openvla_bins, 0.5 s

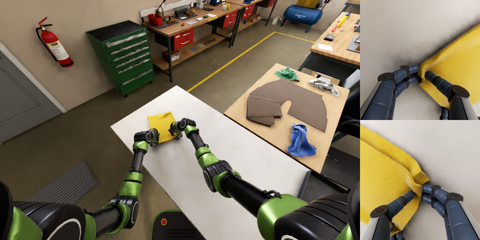R -37 119 1017, -11 56 82, 83 51 -24, 14, tips 0 -19 145, 12 13 146, -12 11 147. L -170 160 986, 5 52 85, 35 -81 48, 12, tips 0 19 145, 12 -11 146, -12 -10 146. Base. Head 0 52. Camera 889, 0 -62 -78

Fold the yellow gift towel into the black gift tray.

128 127 128 128 128 128 14 128 128 128 128 123 128 128 123 128 128 128 128 128 128 128 12 128 128 128 128 133 128 128 134 128 128 128 128 128 128
